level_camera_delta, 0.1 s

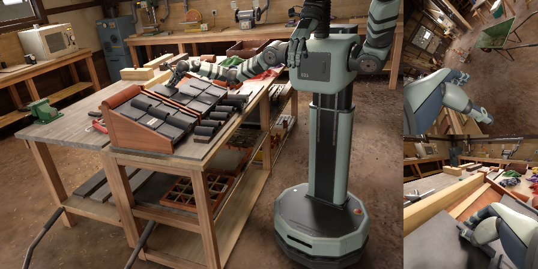R -266 523 1740, -71 70 11, 24 9 97, 6, tips 14 25 104, 18 45 106, 3 44 105, -10 42 102. L 263 258 947, 0 100 0, 66 0 75, 81, tips 13 10 103, 18 -89 104, 3 -89 105, -11 -90 102. Base. Camera 1516, -6 44 89, 99 14 0

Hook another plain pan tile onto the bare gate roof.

R500500498500500500494t506536480i497474485m501493496r501494498 L500500500500500500500 B500500500
